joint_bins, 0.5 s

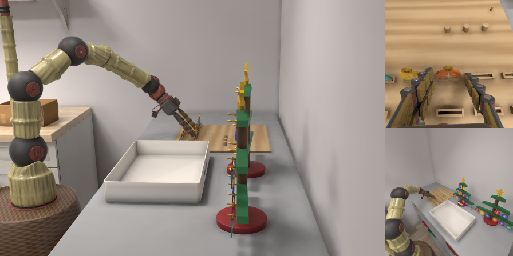R joints -37 4 46 70 -49 44 85, 680 309 886, 62 -18 -76, -28 -96 0, 56. Torso joints 14. Base. Camera 351 -1554 1410, 17 95 -26, 98 -18 -3

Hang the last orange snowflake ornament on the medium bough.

129 128 133 123 129 128 127 109 128 128 128 128
